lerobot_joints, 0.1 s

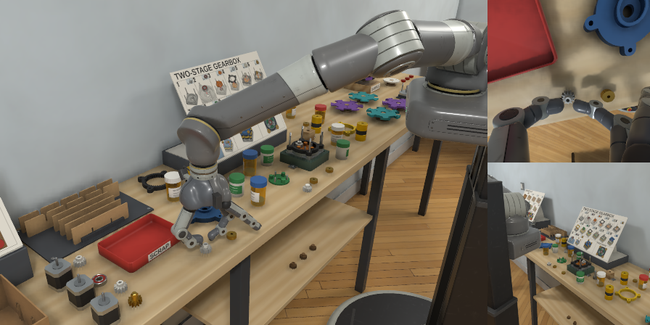R joints -68 78 -52 71 44 70 117, 570 433 30, 0 0 -100, -61 -80 0, 14, tips 0 -20 158, 30 124 157, 0 17 160, -30 125 157. Torso joints 892. Base. Camera 221 1211 647, 28 -85 -44, -95 -32 1
{"j1.pos": -68.3, "j2.pos": 78.5, "j3.pos": -51.8, "j4.pos": 70.8, "j5.pos": 43.8, "j6.pos": 70.0, "j7.pos": 116.9, "grip.pos": 9, "thumb_x.pos": 0.0, "thumb_y.pos": -20.1, "thumb_z.pos": 158.1, "index_x.pos": 30.3, "index_y.pos": 124.4, "index_z.pos": 157.2, "middle_x.pos": 0.0, "middle_y.pos": 17.0, "middle_z.pos": 160.1, "ring_x.pos": -30.3, "ring_y.pos": 124.6, "ring_z.pos": 157.0, "t1.pos": 891.7, "forward.pos": 0.0, "left.pos": 0.0, "turn_left.pos": 0.0}

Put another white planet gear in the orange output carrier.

{"j1.pos": -68.1, "j2.pos": 79.3, "j3.pos": -51.4, "j4.pos": 70.5, "j5.pos": 44.6, "j6.pos": 69.1, "j7.pos": 117.1, "grip.pos": 9, "thumb_x.pos": 0.0, "thumb_y.pos": -20.3, "thumb_z.pos": 158.1, "index_x.pos": 30.3, "index_y.pos": 124.5, "index_z.pos": 157.5, "middle_x.pos": 0.0, "middle_y.pos": 16.8, "middle_z.pos": 160.1, "ring_x.pos": -30.3, "ring_y.pos": 124.6, "ring_z.pos": 156.9, "t1.pos": 891.8, "forward.pos": 0.0, "left.pos": 0.0, "turn_left.pos": 0.0}
